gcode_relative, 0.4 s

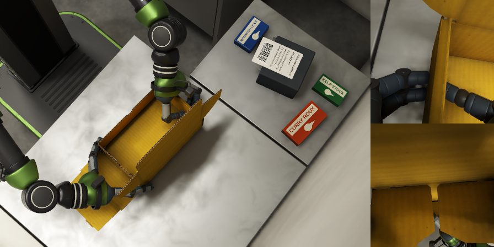R 518 -129 808, 0 83 -56, -100 0 0, 126, tips 0 -85 139, 12 85 140, -12 88 137. L 549 83 797, 59 -2 -81, 2 -100 4, 8, tips 0 14 127, 12 -10 129, -12 -12 129. Base. Camera 764 -189 2030, -16 19 -97, 76 65 1

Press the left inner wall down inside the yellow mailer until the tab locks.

T1 G91 G1 X-0.5 Y-0.1 Z0.3
T2 G91 G1 X-0.7 Y-0.3 Z-11.1 A0.0 B0.0 C0.0 S0.0
T2 M100 (thumb) 0.0 1.1 0.6
T2 M100 (index) 0.0 -1.9 0.8
T2 M100 (middle) 0.0 -1.5 1.3
